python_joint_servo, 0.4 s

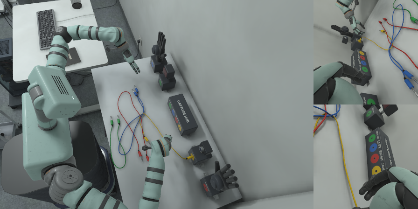R joints 73 64 -47 112 92 -82 34, 558 -164 885, 9 -18 -98, 66 74 -7, 23, tips 13 22 104, 18 57 106, 4 57 105. L joints 50 95 -24 106 140 -69 -37, 519 320 969, 29 0 -96, -27 96 -8, 81, tips 13 10 103, 18 -89 104, 3 -90 105. Torso joints 150. Base. Camera 330 -427 1872, 23 45 -86, 94 -32 8
right.servo_j([1.271, 1.119, -0.825, 1.951, 1.610, -1.439, 0.591])
right.gripper.move(0.023)
right.move_thumb(0.013, 0.022, 0.104)
right.move_index(0.018, 0.057, 0.106)
right.move_middle(0.004, 0.057, 0.105)
left.servo_j([0.870, 1.661, -0.414, 1.849, 2.446, -1.197, -0.652])
left.gripper.move(0.081)
left.move_thumb(0.013, 0.010, 0.103)
left.move_index(0.018, -0.089, 0.104)
left.move_middle(0.003, -0.090, 0.105)
torso.move(0.150)
base.move(0.000, 0.000, 0.000)

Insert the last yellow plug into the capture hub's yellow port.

right.servo_j([1.155, 1.025, -0.862, 2.307, 1.135, -1.586, 1.421])
right.move_thumb(0.013, 0.021, 0.104)
right.move_index(0.018, 0.057, 0.105)
left.servo_j([0.870, 1.660, -0.414, 1.848, 2.445, -1.197, -0.652])
left.move_middle(0.003, -0.089, 0.105)
